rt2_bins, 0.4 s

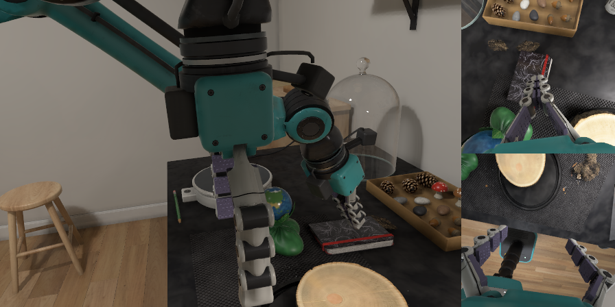R 574 -160 219, 0 0 -100, 0 -100 0, 116. L 832 92 64, 45 21 -87, 42 -91 0, 0. Camera 534 -422 410, 14 93 -34, 98 -17 -7

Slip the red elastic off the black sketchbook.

0 128 128 128 128 128 128 0 127 128 128 128 128 128 255
